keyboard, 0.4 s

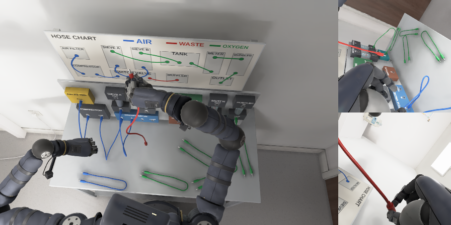R -107 643 409, -39 12 91, -92 1 -39, 0, tips 14 42 124, 15 63 125, 6 45 63, -10 43 56, -22 42 51. L -356 1071 319, 5 91 41, -99 0 12, 19, tips 15 -23 124, 15 -71 125, 6 -43 74, -10 -40 66, -21 -39 59. Base. Camera 1442, 0 91 42, 100 1 0

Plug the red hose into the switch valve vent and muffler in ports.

-
